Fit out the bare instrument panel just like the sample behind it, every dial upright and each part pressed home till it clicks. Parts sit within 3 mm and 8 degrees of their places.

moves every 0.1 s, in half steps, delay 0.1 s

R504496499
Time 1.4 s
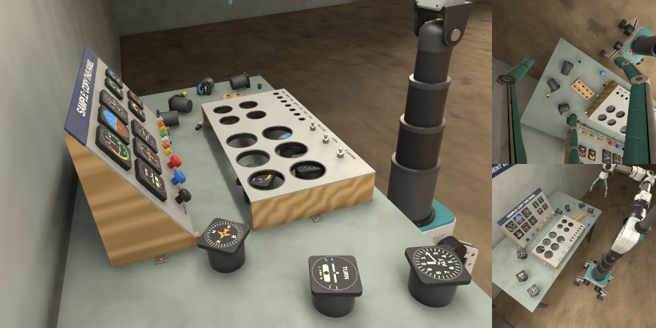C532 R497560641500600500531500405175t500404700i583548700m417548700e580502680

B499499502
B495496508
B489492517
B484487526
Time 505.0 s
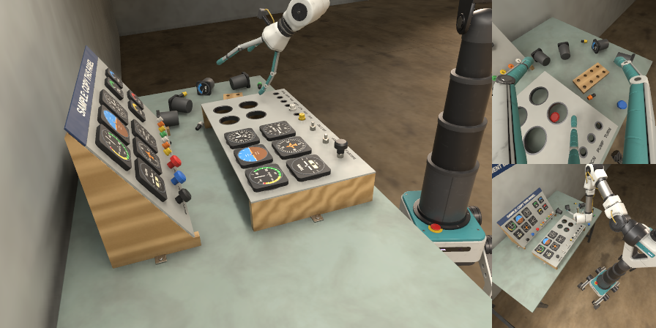C532 R489601566435563542574540554175t500403699i584549700m416548699e529468564

R497496518
R500498506
R501498502
hold
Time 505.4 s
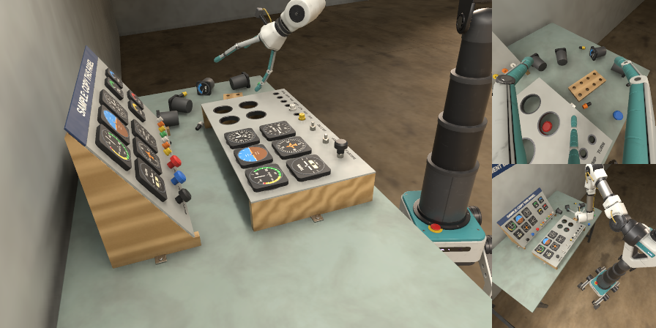C532 R488601570434561543573540555175t500403699i584549700m416548699e529468564

hold
hold
hold
R501498498
R501498496
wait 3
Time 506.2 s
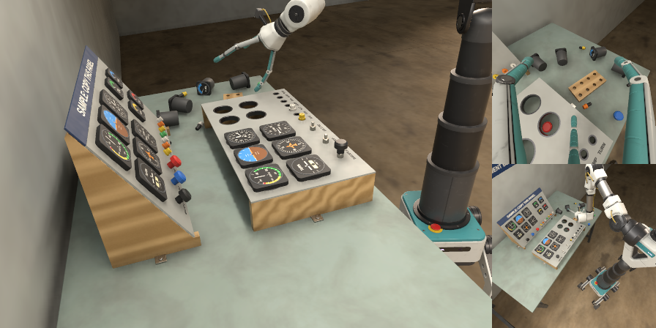C532 R487601569434561543573540555175t500403699i584549700m416548699e528468564

R504484499
R504472499
R504462499
R504462499
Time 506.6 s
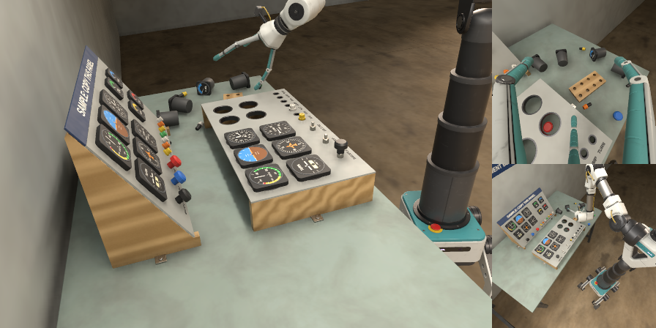C532 R488598569434561543573540555175t500403699i584549700m416548699e530466565

R502472499
hold
hold
hold
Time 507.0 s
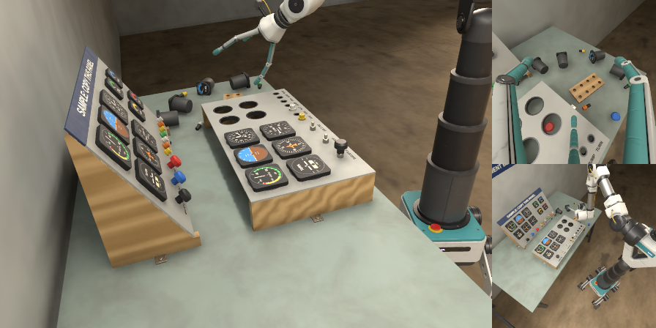C532 R487595569434562543573540555175t500403699i584549700m416548699e531463566

hold
B504500500
B516500500
B532499500
B545499500
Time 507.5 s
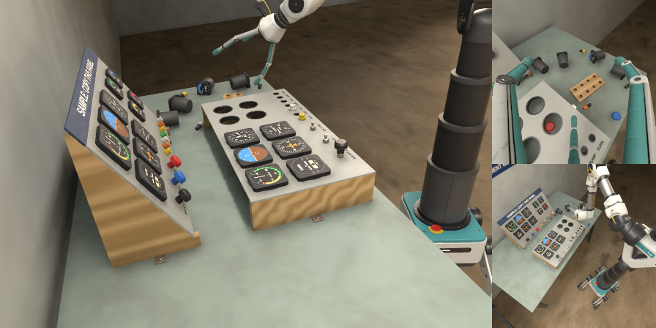C532 R487595566434562543573540555175t500403699i584549700m416548699e531463559

R501496489502500499500 B551500500
B551500500
B543500500
B528500500
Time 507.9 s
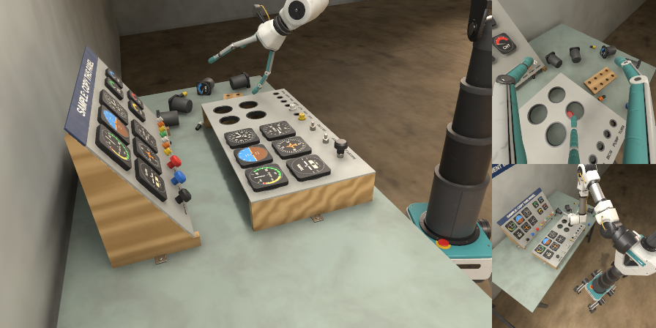C532 R486595544434561543573540556175t500403699i584549700m416548699e529462539

B511500500
hold
hold
hold
